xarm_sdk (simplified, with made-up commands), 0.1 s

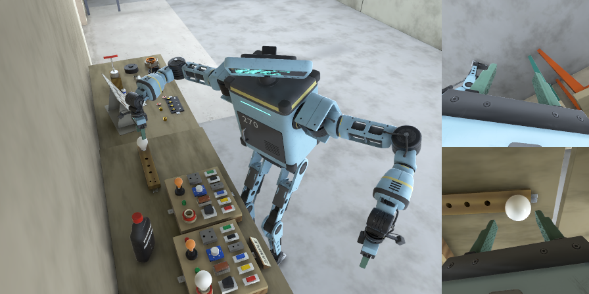R 384 -572 141, 0 0 -100, -28 -96 0, 72. L 249 646 107, 0 1 -100, 97 24 0, 68. Base. Camera 1151 802 1258, -55 -55 -63, -70 72 -2
right.set_servo_cartesian([384.2, -572.5, 140.7, 179.9, -0.2, -16.3])
right.set_gripper_position(553)
left.set_servo_cartesian([249.2, 645.9, 107.4, 179.8, -0.4, 103.8])
left.set_gripper_position(526)
base.move(0.0, 0.0, 0.0)

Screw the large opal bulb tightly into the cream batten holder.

right.set_servo_cartesian([383.5, -578.6, 130.9, 180.0, -0.2, -14.2])
left.set_servo_cartesian([249.4, 646.0, 107.1, 179.9, -0.4, 103.8])
base.move(-0.1, 0.0, 0.0)
